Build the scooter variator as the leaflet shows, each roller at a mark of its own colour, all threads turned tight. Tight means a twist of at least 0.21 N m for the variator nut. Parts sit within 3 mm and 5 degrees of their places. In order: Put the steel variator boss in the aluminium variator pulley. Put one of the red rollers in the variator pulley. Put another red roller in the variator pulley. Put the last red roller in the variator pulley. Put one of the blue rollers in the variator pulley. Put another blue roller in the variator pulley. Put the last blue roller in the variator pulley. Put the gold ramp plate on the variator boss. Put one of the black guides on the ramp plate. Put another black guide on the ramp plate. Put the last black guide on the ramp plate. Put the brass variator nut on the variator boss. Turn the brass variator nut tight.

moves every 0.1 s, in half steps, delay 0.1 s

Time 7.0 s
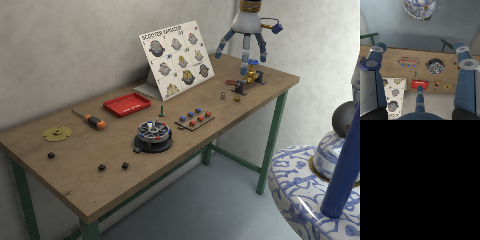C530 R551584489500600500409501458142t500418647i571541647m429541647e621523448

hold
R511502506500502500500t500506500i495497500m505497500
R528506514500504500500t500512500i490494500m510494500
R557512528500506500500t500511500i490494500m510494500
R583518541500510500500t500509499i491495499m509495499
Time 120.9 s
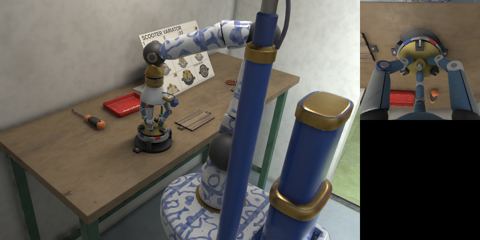C530 R485647496500600500406500466035t500475646i522513646m478513647e560562477

hold
hold
hold
Rt500499500i501500500
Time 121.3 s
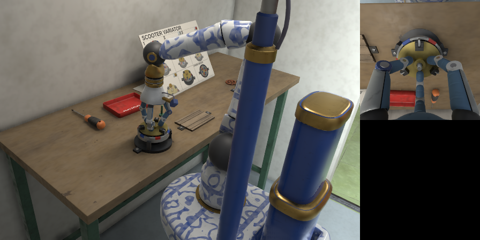C530 R485647496500600500405500468035t500475646i522513647m478513646e560561476

hold
hold
R500480500
R505458505t500497500i504502500m496502500
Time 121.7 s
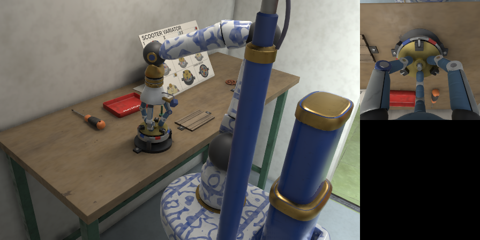C530 R485647496500600500405500468035t500474646i522513646m478513646e561562476

R529450526t500496500
R555456554500498500500i503502500
R579472577e564530517
R591488591e566534517
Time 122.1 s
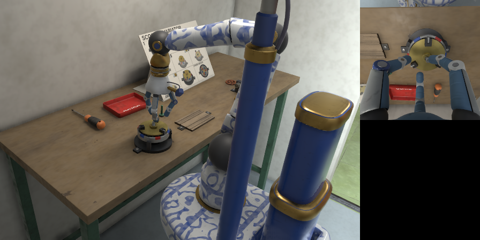C530 R493638503500600500406500467043t500470646i526515647m474515646e571565477

R596498598500498498500e561534514
R598500598e553534511
R600500596502496498500
R600500596
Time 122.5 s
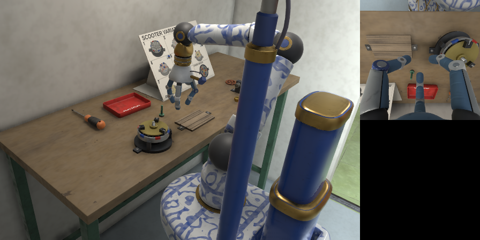C530 R512637523499600499406499466044t500470646i526515647m474515647e583573481

R598500596502498498500
R598500598e527532522
R600500598502498498500e524536529
R600500598e518536533
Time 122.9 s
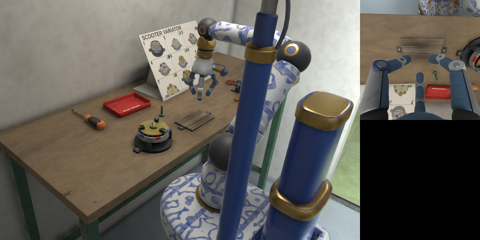C530 R533637543499600499407499465044t500470646i526515647m474515647e589580485

R598500596503496496500
R598500596
R598500598502498498500
R598502598502498498500
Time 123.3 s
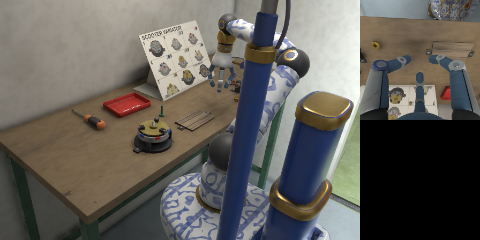C530 R553637563499600499407499462044t500470646i526515647m474515646e590588493

R596510598
R593522593503498496500
R577552577
R557576558
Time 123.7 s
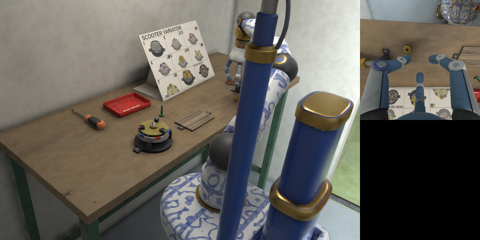C530 R572640582499600499408499461044t500470646i526515647m474515646e586598506

R535574537504498499500
R519554521
R509528509502500498500
hold
